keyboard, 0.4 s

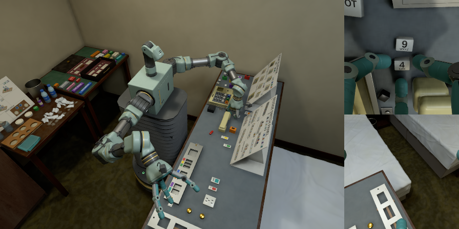R -28 745 316, 51 49 -71, -84 44 -31, 142, tips 0 -82 147, 71 41 147, -71 41 147. L 383 1164 1118, 0 100 0, 7 0 -100, 32, tips 0 24 146, 21 -12 146, -21 -12 146. Base. Camera 1182, -4 71 70, 100 6 0

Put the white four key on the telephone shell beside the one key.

L> a1 f2 x1 index -2 0 0
